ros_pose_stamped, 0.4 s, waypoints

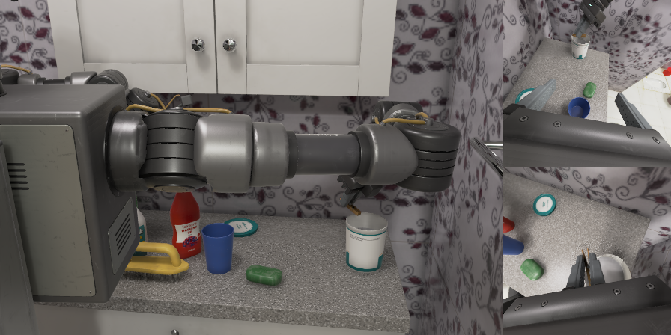R 521 -581 169, 49 28 -83, 51 -86 1, 11. L 479 -253 276, -7 -79 -62, -100 9 0, 110. Camera -600 -401 669, 94 5 -35, 4 -100 -1
right_pose: {position: {x: 0.5207, y: -0.5810, z: 0.1692}, orientation: {x: -0.922, y: -0.255, z: -0.283, w: 0.072}}
right_gripper: {position: 0.0107}
left_pose: {position: {x: 0.4793, y: -0.2528, z: 0.2760}, orientation: {x: 0.608, y: -0.662, z: 0.296, w: 0.324}}
left_gripper: {position: 0.1100}

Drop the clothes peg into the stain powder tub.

right_pose: {position: {x: 0.5109, y: -0.6221, z: 0.1622}, orientation: {x: -0.926, y: -0.220, z: -0.299, w: 0.073}}
right_gripper: {position: 0.0081}
left_pose: {position: {x: 0.4796, y: -0.2530, z: 0.2758}, orientation: {x: 0.608, y: -0.662, z: 0.296, w: 0.324}}
